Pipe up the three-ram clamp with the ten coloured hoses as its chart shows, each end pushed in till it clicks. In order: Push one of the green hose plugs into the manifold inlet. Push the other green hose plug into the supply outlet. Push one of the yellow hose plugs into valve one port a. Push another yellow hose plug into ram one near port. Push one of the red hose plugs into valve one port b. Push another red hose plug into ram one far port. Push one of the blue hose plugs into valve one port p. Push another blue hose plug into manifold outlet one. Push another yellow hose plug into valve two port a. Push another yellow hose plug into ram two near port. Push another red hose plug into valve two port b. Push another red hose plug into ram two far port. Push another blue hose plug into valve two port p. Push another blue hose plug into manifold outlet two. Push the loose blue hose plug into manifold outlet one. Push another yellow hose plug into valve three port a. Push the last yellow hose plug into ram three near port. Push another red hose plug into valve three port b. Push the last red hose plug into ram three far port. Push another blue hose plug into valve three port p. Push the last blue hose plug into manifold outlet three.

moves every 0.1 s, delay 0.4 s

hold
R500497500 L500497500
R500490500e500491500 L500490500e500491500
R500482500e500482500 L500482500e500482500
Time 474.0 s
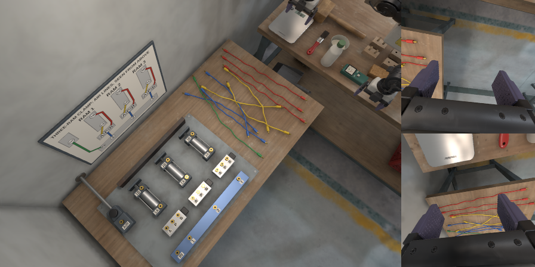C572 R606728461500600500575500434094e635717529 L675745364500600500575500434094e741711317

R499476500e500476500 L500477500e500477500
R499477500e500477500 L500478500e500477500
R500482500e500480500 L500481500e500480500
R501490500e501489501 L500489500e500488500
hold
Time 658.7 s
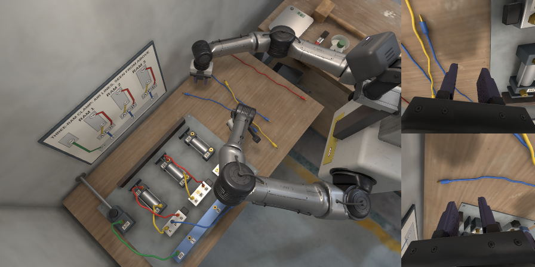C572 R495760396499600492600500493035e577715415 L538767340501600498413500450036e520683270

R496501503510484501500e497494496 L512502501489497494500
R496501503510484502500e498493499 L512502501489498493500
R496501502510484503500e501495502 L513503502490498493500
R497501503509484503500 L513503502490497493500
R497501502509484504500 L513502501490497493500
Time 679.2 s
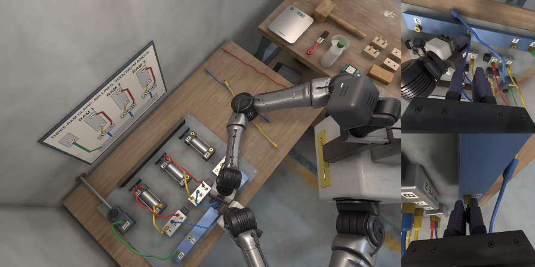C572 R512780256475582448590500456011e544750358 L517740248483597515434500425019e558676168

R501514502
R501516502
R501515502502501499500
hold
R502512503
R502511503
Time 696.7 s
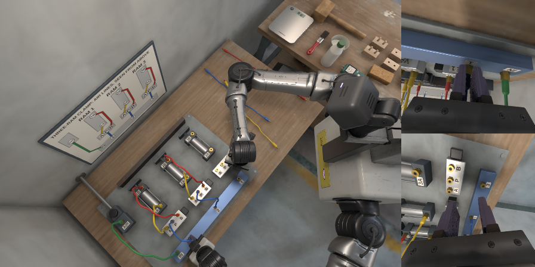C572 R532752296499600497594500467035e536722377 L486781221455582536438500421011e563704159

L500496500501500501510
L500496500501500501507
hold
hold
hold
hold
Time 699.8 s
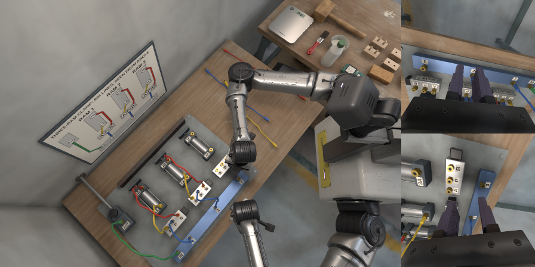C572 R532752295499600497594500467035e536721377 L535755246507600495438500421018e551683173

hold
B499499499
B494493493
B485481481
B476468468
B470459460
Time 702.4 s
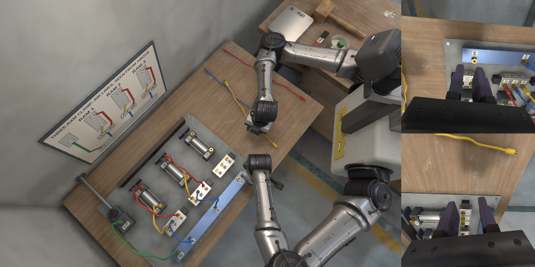C572 R552754339501600502591500458035e571717417 L549756285509599490426500432022e549683213

R495512545513487497500e509480516 L517512517491501491500
R494511545513486497500e508482513 L518511517491501491500
R493511543514486498500 L518511518490501492500
R492511542514487499500 L519511518490500492500
R491509540514487500500e509503511 L520509520490500491500
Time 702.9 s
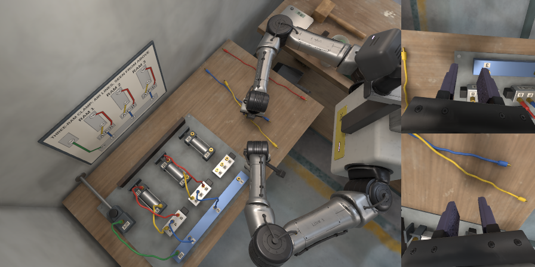C572 R551760361505597523598500478035e576707427 L557762293522594475426500433035e540685231

R490510539514486500500 L520509521491501491500
R489510536514486501500 L521508522491501491500
R487509534514487502500 L523508522490501492500
R485507531514487502500 L524507524490500492500
R483507529513486503500 L524507526490500492500
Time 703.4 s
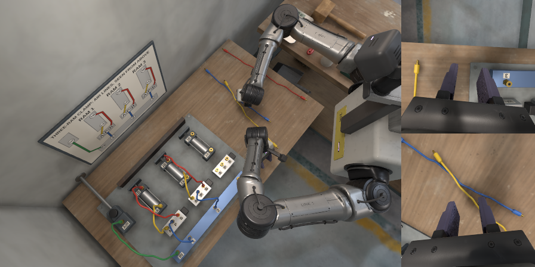C572 R546765383499588547600500502035e581705434 L567767303536584459425500434035e535692252

R481508527513486504500 L524509525491501492500
R481509526513487504500 L523511524491501492500e506522539
R481513525513487505500 L520515521492500493500e507523533
R482518523512487505500 L515518516494500495500e508523528
R487522517508490504500 L510519510497500497500e506518518
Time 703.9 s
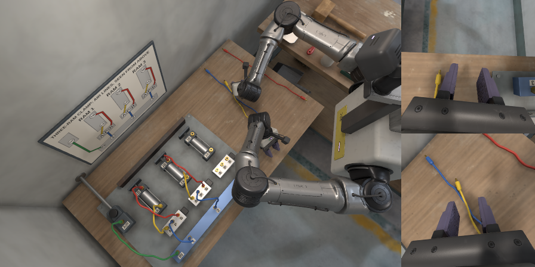C572 R537770401480573566596500530035e583704436 L580772317548567444424500435035e535703274

R492523510505494503500 L505517505499500498500
R496516504502497502500 L502510501
hold
hold
R500500500
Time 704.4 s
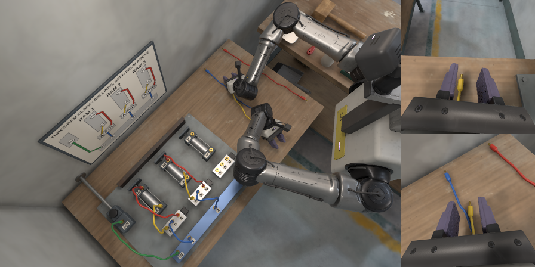C572 R530779412462558572589499547035e583707436 L587780324553557438424500435035e538713286

hold
L500500500
hold
L500500499
L500500499
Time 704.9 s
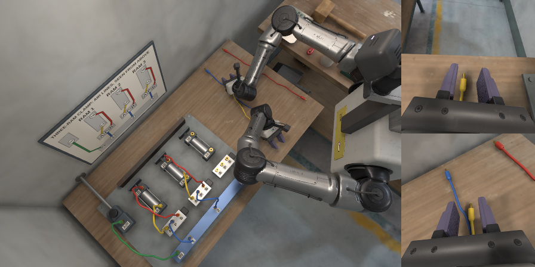C572 R529781412461557572588500548035e582708436 L587781324553557438424501435035e538713287

hold
hold
R500507503498503499483 L500509502499498500483
R500515506496505498500 L501518504499497500500
R500518506496504498500e500508499 L502520503500498500500
R500516503498502499500 L501516502
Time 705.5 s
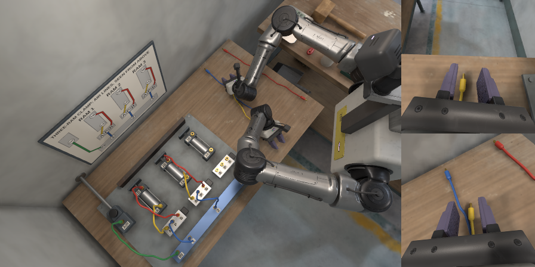C572 R529781412461558572588500548035e582708436 L587781324553557438424500435035e538713286

R502509501 L500512501
R504504502 L500509500
R506500503 L500505500
R506501503
R504505502
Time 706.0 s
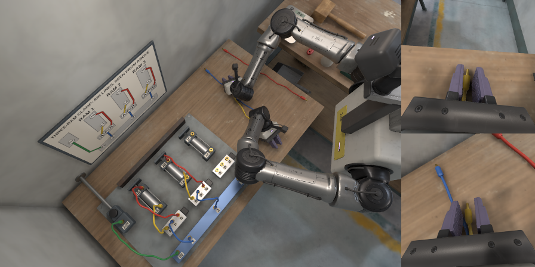C572 R529788414466561571591500542018e582712435 L587789325555557439426500433018e539720288

R502508501
R501506500
R500502500
R500502500500500500481 L500502500501500500481
hold
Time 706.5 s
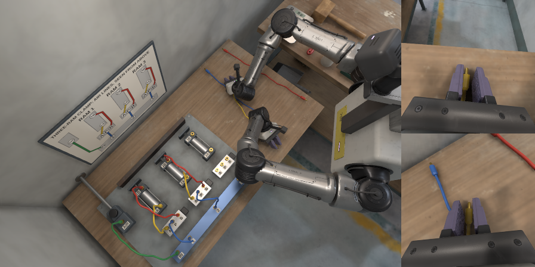C572 R531790415466561571590500543019e584713436 L587790325555557439426500433018e539720288

hold
hold
hold
hold
hold
hold
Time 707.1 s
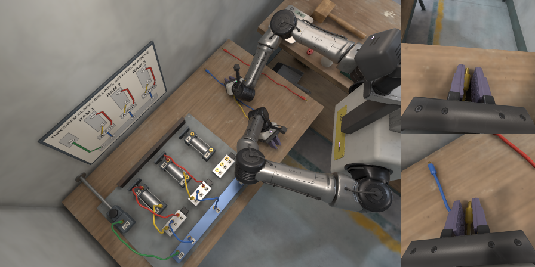C572 R531790415466561572590500543012e583713436 L587790325555557439426500433012e539720288

R501493499494500497500 L501494502504499503500
R500483497488501495500 L500486502509499507500
R498475494484502494500 L497479500512500510500
R497473490483503493500 L493477498512500511500
R496474484482504492500e506490507 L490477496512500511500e494464483
R495477479482505492500e500485501 L488478494513501511500
R493481474483507493500 L485481492513501511500
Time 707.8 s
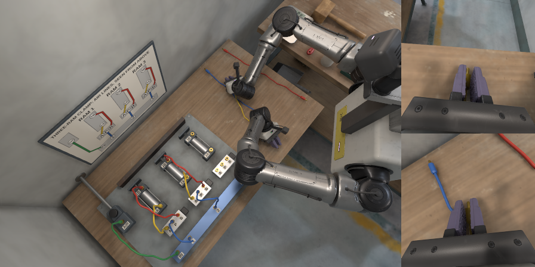C572 R531784413471572563591500541011e586709440 L587785325550568446426500433011e537713284

R490481468484509495500 L481483490513501511500
R489486462484510495500 L476487487512501511500
R489489459485511496500 L472489484512501511500
R489492457485512497500 L468492482513501511500
R488493456485513498500 L464495480513501511500
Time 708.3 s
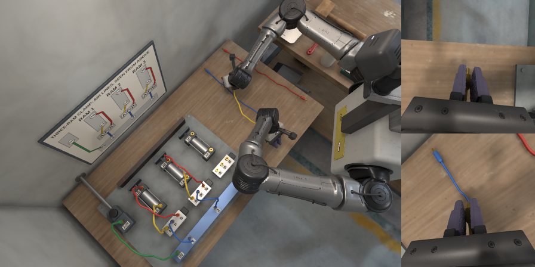C572 R528773402487591539595500531011e586703440 L580775322533587463425501434011e535696273

R488494455485513498500e485507480 L463496480513501511500
R489495456485512499500e487506482 L464496481513501511500
R489495457484512500500e489507484 L465496482513502512500
R490496458484512500500 L466498482513502511500
R490494458484512501500 L467496482513501511500
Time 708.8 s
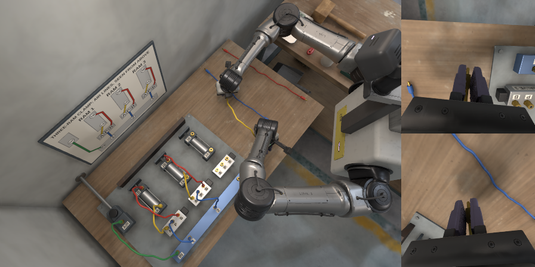C572 R523768381498599517599500511011e578706430 L565771313516597482424500435011e535688250

R490495458484512502500 L467497482514501511500e516501455
R491496459484511502500 L468497483514501511500
R491496459484511503500 L468497484514501511500
R492496459484511504500e495510489 L468498484513501511500
R492496459485512505500 L468498484513501511500
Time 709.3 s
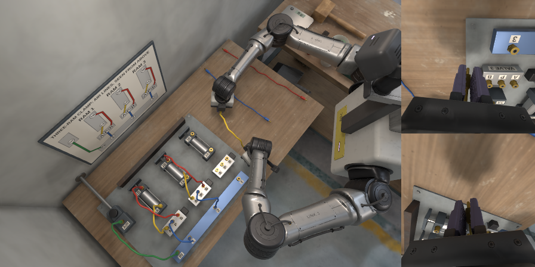C572 R518766359499599489599500489011e573711423 L547769303496600506422500437011e542687226

R492497460485511505500 L468498484514501510500
R492497460485511505500 L469498484514501510500
R493497462486510506500 L472498485513501510500
R494497467488509506500 L476498488511501509500
R497498481492505504500 L485499493
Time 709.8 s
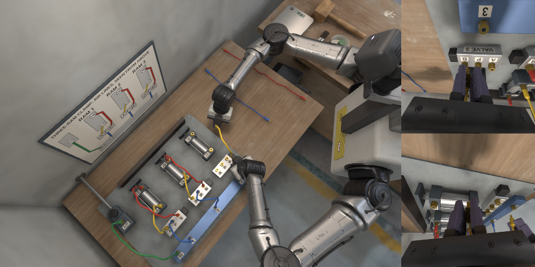C572 R513763337488592463595500469011e571717416 L530767295477593530421500439011e553692205

R499499494 L494499498502500502500
hold
hold
hold
R497508495 L497507505
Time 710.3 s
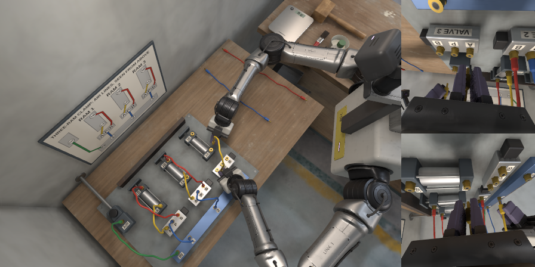C572 R511762322474582448590500456012e570722412 L518767289466582546420500440011e559696197

R495514491 L493513510
R495516491 L493515510e488505514
R497512494 L496512506e492503509
R499508498 L499508503
R500503499
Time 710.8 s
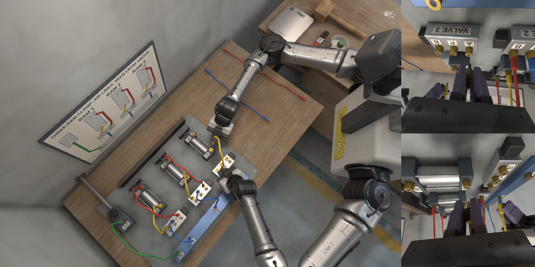C572 R510765320475582448590500456012e569724410 L517769291466582546420500440011e557698199

hold
hold
hold
hold
hold
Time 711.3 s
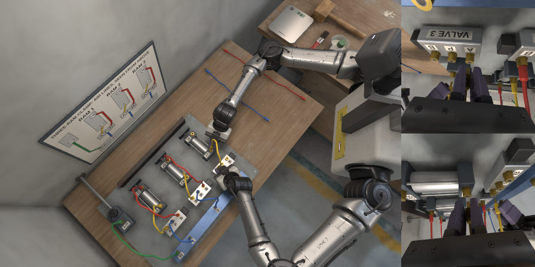C572 R509769319475582448590500456012e569726408 L516773293466582546420500440011e555699202

hold
R500500500
R500503500 L499503500
R500506500 L499506499
R500508500 L499508500
R500507500 L500507500
R500508500 L500508500
R500509500 L500509500
R500507500
